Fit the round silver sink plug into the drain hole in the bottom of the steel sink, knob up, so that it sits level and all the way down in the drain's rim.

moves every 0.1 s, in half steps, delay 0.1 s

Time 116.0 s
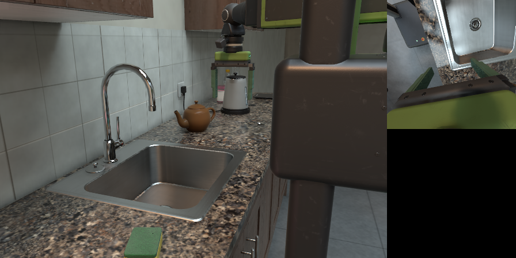C515 R532548518500600500407500537110e546481497

hold
R500502500
R500510500e500512500
R500524500e500524500
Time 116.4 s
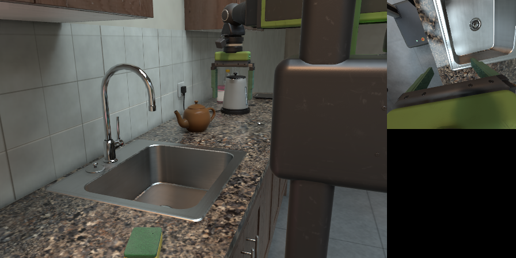C515 R532548518500600500407500537110e546481497

R500538500e500538500
R500550500e500548500
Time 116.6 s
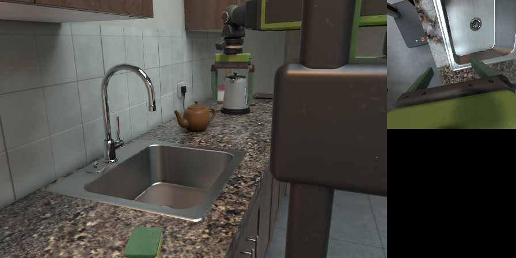C515 R532551518500600500407500537110e546484497

R500562500e500554500
R500568500e500556500
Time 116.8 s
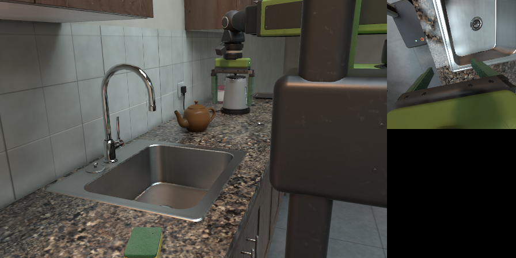C515 R532554518500600500407500537110e546486497

R500570500e500556500
R500570500e500556500
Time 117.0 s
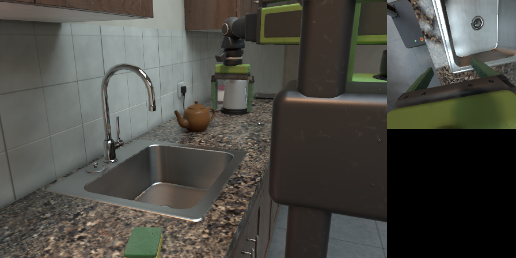C515 R532560518500600500407500537110e546493497

R500570500e500556500
R500572500e500556500
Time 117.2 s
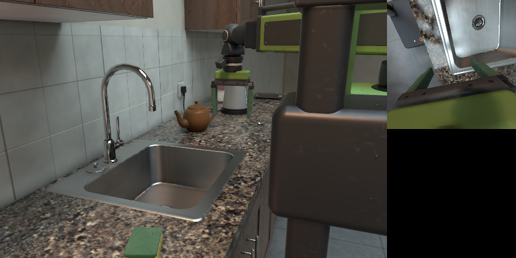C515 R532565518500600500407500537110e546498497

R500570500e500556500
R500570500e500556500
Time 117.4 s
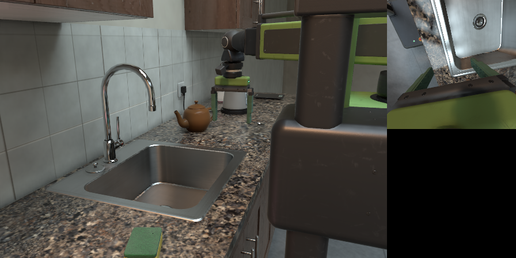C515 R532569518500600500407500537110e546501497

R501568502e500556500
R501570502e500556500
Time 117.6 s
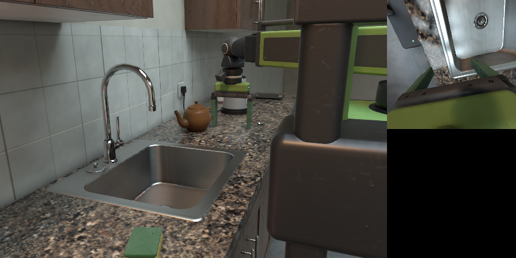C515 R532574518500600500407500537110e546506497

R501570502e500556500
R500570500e500556500
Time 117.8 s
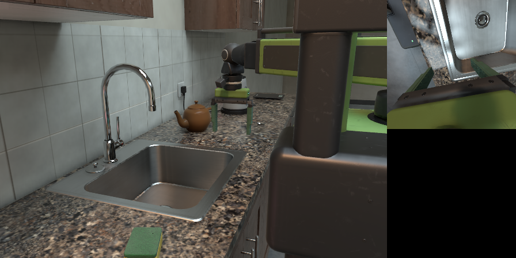C515 R532580518500600500407500537110e546513497

R500570500e500556500
R500568500e500556500
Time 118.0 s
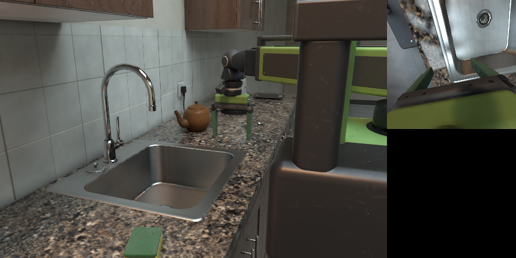C515 R532584518500600500407500537110e546516497

R500568500e500556500
R500564500e500556500
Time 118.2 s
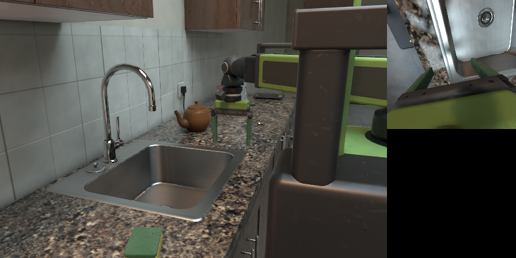C515 R532589518500600500407500537110e546521497

R500554500e500554500
R500540500e500540500
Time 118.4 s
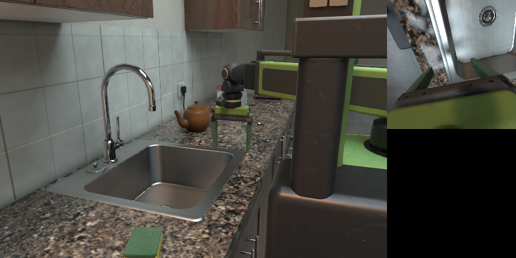C515 R532594518500600500407500537110e546526497

R500522500e500522500
hold
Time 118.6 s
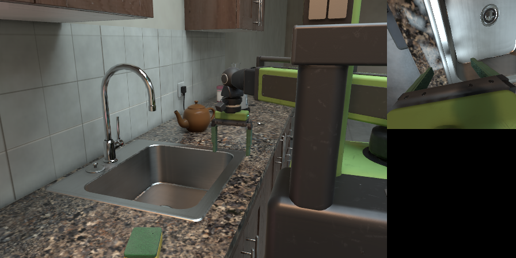C515 R532598518500600500407500537110e546530497

hold
hold
R484500490503492500495
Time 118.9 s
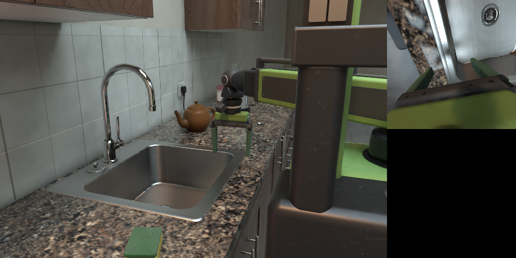C515 R532598518500600500407500537110e546531497

R465500477504482502488
R441500461507470502500
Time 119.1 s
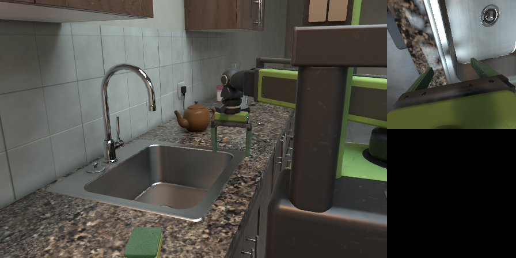C515 R531598517500600501406500535102e545531496

R425500451508464501493
R415500445511458501500
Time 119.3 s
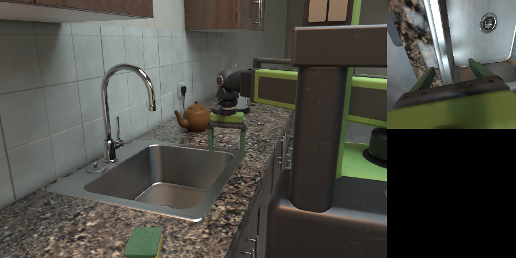C515 R526598514499600503403499526092e542531493

R410498442513456503493
R410498442511456504500
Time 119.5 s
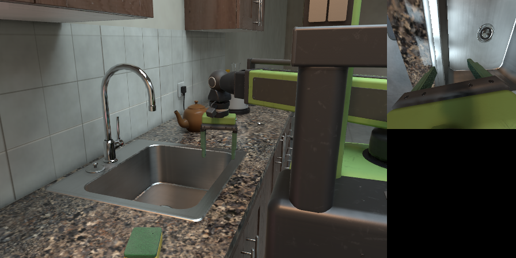C515 R517598508499600507401498510084e534531484

R407496442509456505492
R406496446509456505500
